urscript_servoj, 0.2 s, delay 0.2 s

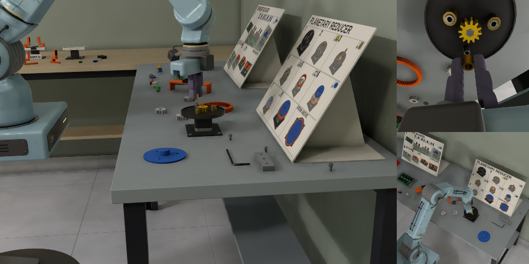R joints 5 35 -8 103 -6 49 13, 562 -93 92, 1 0 -100, -67 -75 0, 13. Torso joints 416. Camera 469 -1267 349, 8 95 -29, 100 -9 -2
servoj([0.0860, 0.6113, -0.1349, 1.7987, -0.1079, 0.8482, 0.2259])
rq_move(209)
set_torso([0.416])

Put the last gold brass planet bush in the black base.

servoj([0.0864, 0.6260, -0.1329, 1.8010, -0.0994, 0.8288, 0.2314])
rq_move(255)
